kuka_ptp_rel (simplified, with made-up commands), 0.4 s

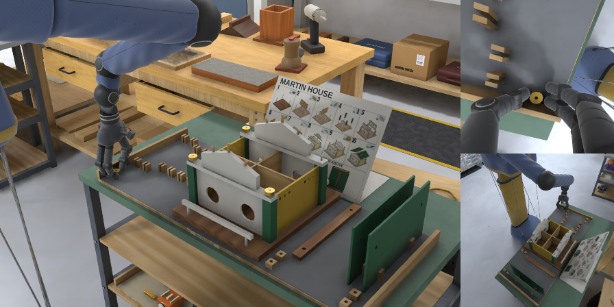R joints 77 5 -117 98 -64 -17 -15, 550 129 34, 0 0 -100, -95 -31 0, 28, tips 0 -26 176, 15 25 178, -15 25 178. Torso joints 885. Base. Camera -241 -1312 968, 58 65 -49, 73 -68 -3

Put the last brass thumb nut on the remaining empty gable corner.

GRIP(7.2)
SET_thumb({thumb_x 0.0, thumb_y 6.1, thumb_z -0.1})
SET_index({index_x 0.0, index_y -6.4, index_z -0.7})
SET_middle({middle_x 0.0, middle_y -6.7, middle_z 0.1})
